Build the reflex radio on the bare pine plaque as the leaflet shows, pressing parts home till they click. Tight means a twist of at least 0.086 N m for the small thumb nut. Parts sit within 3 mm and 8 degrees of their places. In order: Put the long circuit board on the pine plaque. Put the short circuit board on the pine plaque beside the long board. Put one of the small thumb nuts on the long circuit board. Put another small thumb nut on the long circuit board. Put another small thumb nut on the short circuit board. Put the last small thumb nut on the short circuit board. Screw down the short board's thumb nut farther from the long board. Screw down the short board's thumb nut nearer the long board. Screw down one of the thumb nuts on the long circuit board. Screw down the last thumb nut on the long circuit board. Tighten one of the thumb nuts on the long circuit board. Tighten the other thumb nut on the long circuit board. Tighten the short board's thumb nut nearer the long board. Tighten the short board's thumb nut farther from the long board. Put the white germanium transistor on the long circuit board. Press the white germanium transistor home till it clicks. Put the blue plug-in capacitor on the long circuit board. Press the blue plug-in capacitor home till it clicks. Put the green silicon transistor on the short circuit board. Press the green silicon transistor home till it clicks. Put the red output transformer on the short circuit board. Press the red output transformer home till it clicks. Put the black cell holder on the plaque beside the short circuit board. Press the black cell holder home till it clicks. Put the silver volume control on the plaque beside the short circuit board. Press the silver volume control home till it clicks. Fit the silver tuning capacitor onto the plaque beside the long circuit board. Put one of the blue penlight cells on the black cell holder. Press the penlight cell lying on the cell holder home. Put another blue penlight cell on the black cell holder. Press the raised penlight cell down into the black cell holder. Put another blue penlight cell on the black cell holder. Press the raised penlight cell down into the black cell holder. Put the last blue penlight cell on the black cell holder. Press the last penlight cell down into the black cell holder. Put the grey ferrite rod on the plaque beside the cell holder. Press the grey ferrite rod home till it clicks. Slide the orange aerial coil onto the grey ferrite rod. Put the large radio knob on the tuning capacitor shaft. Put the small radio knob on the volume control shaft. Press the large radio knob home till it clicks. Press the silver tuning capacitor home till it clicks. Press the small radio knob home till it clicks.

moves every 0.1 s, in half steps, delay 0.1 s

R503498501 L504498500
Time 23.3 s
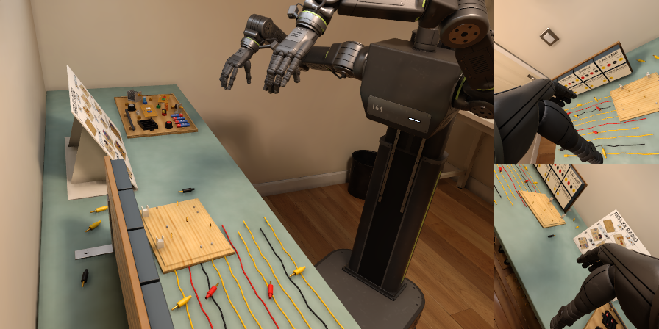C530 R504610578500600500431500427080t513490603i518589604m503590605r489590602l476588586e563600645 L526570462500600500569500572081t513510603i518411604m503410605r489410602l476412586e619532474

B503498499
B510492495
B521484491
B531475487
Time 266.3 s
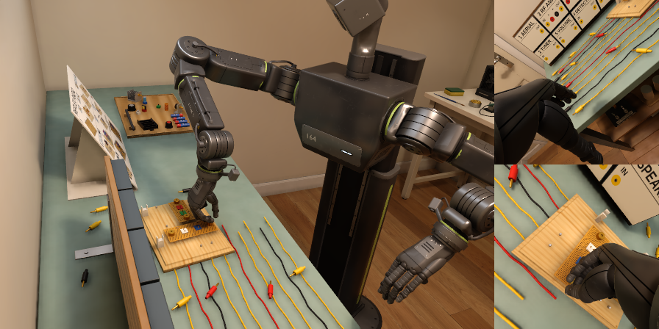C530 R491662462542589517417546467002t513531605i520546605m506547605r492534555l482533550e468578527 L589645392500600500594500535081t513510603i518411604m503410605r489410602l476412586e677613430

R500496504500612500500m500505502
R497488504500558500500i502511503
R496488502500482500500
R496492502500426500500m500502501
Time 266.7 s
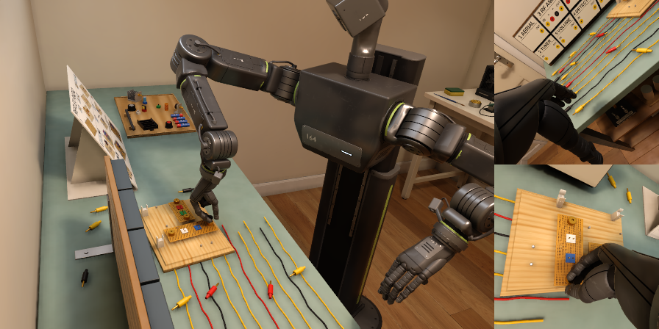C530 R491660461545589494412546513008t513531605i521552607m505551607r492534555l482533550e470577525 L588645392500600500594500535081t513510603i518411604m503410605r489410602l476412586e677613430

R499496503500422500500m500497499
R501498502500448500500i501503500
Ri501501500
Ri500499499m500498499
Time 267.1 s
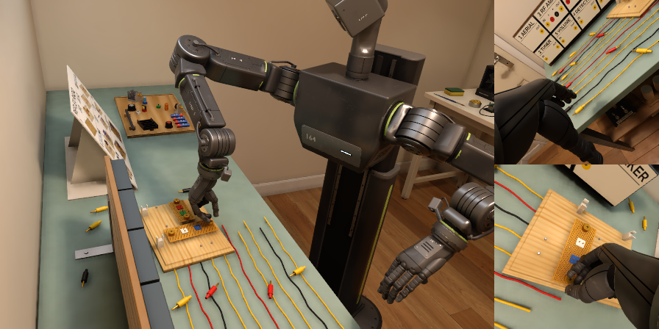C530 R491660462545589509413546484008t513531605i521555607m505549606r492534555l482533550e469577526 L588645392500600500594500535081t513510603i518411604m503410605r489410602l476412586e677613430

Ri500497499
Ri499495499
R499500503500492500500i499495499
R499498503500452500500i499496499e499500503
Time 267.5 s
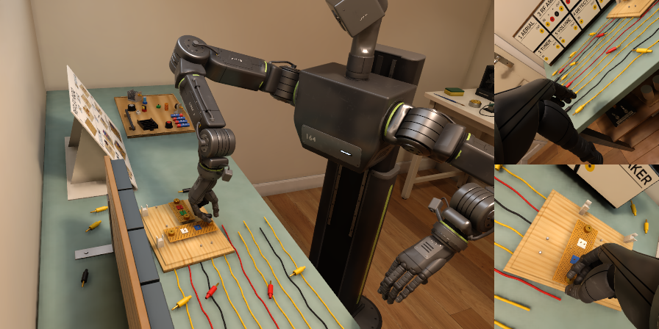C530 R491660462545589510413546482005t513531605i521550606m505548605r492534555l482533550e469577527 L588645392500600500594500535081t513510603i518411604m503410605r489410602l476412586e677613430

R500498500499408498500
R500498500499372498500
R500498500497354499500e493516512
R500500500497346499500
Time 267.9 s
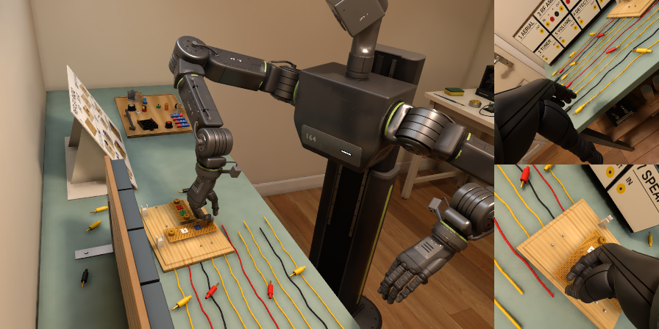C530 R491660462533588533437547438004t513531605i520548605m506548605r492534555l482533550e468579528 L588645392500600500594500535081t513510603i518411604m503410605r489410602l476412586e677613430

R500498500498344501500e495514504
R501500502498342501500
R501500502498342501500
R501500502497342499500e496526493
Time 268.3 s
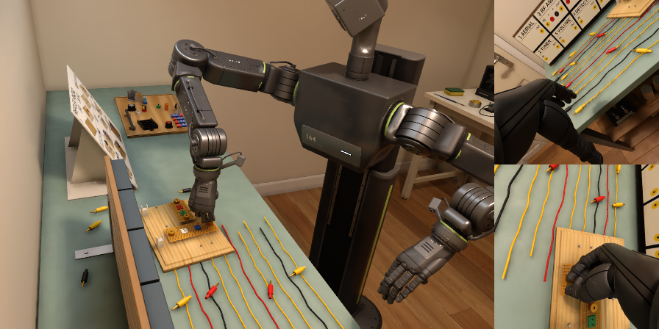C530 R490660462502589546496546411004t513531605i520548605m506548605r492534555l482533550e467581529 L588645392500600500594500535081t513510603i518411604m503410605r489410602l476412586e677613430

R501498502497344499500
R501498502499344498500
R504500503500344500500e501520484
R504500503500342500500
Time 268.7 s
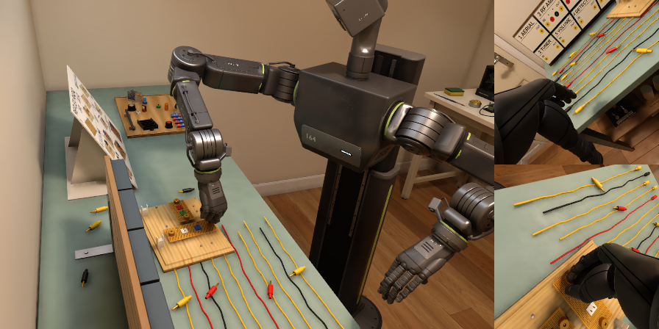C530 R489660462467589532564546438004t513531605i520548605m506548605r492534555l482533550e467585528 L588645392500600500594500535081t513510603i518411604m503410605r489410602l476412586e677613430

R502500504500342500500
R502498504499342498500e505504482
R500500504499342498500e508486480
R500500504499342498500e513468476
